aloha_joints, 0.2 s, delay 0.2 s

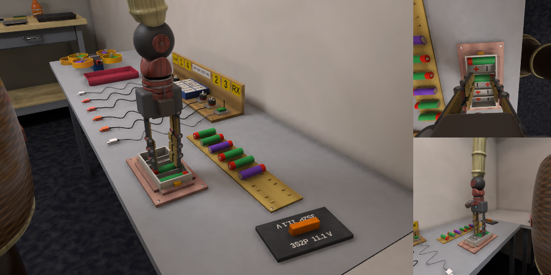R joints 15 36 42 95 -2 7 90, 457 -113 55, -1 0 -100, -97 22 1, 39. Torso joints 404. Camera 96 -689 463, 58 67 -47, 75 -66 -3
[0.259, 0.635, 0.736, 1.665, -0.042, 0.119, 1.578, 0.30, 0.404]

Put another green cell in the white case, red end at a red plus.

[0.260, 0.663, 0.738, 1.658, -0.019, 0.084, 1.554, 0.29, 0.403]
